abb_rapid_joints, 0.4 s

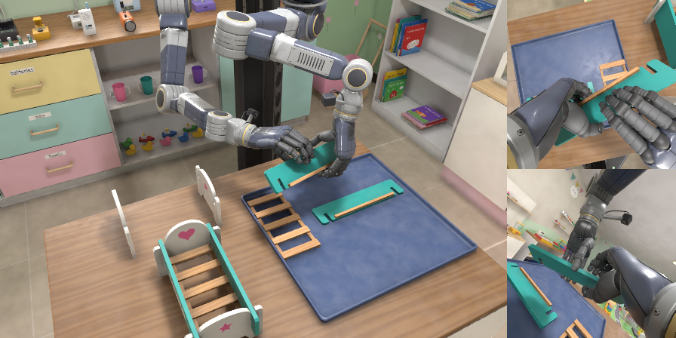R joints -24 40 -34 64 95 -31 -73, 431 329 960, 10 78 -62, 4 62 79, 32, tips 15 23 124, 21 71 125, 4 69 125, -12 72 121, -27 72 109. L joints -13 100 99 106 -81 -85 -25, 405 359 946, 0 -64 -77, -46 -68 57, 56, tips 16 -11 125, 21 -81 126, 4 -81 126, -12 -81 122, -27 -80 109. Torso joints 556. Base. Camera 1225 517 1609, -71 -29 -64, -37 93 -1
T_ROB_R: MoveAbsJ [-23.7,40.4,-33.7,64.1,94.7,-31.2,-73.1], vmax, fine, tool0;
T_ROB_R: g_MoveTo 32.1;
T_ROB_R: Set_thumb [14.8,23.1,124.3];
T_ROB_R: Set_index [21.1,71.4,125.2];
T_ROB_R: Set_middle [4.3,69.0,124.9];
T_ROB_R: Set_ring [-12.0,71.8,121.4];
T_ROB_R: Set_little [-27.5,71.9,108.8];
T_ROB_L: MoveAbsJ [-13.1,99.5,99.3,105.9,-80.8,-84.9,-25.4], vmax, fine, tool0;
T_ROB_L: g_MoveTo 55.7;
T_ROB_L: Set_thumb [15.5,-10.6,124.5];
T_ROB_L: Set_index [20.8,-81.2,125.5];
T_ROB_L: Set_middle [4.4,-81.3,125.6];
T_ROB_L: Set_ring [-12.4,-81.0,122.1];
T_ROB_L: Set_little [-27.1,-79.7,108.8];
Set_torso [556.0];
Set_base [0.0,0.0,0.0];

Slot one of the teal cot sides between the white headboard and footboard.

T_ROB_R: g_MoveTo 19.7;
T_ROB_R: Set_thumb [14.9,29.9,124.3];
T_ROB_R: Set_index [21.0,65.1,125.2];
T_ROB_R: Set_middle [4.3,61.9,125.1];
T_ROB_R: Set_ring [-12.5,65.1,121.3];
T_ROB_R: Set_little [-27.5,64.2,108.9];
T_ROB_L: g_MoveTo 41.3;
T_ROB_L: Set_thumb [15.0,-22.6,123.5];
T_ROB_L: Set_index [20.8,-75.3,125.3];
T_ROB_L: Set_middle [3.8,-78.8,125.4];
T_ROB_L: Set_ring [-12.3,-79.9,122.1];
T_ROB_L: Set_little [-27.1,-78.3,108.9];
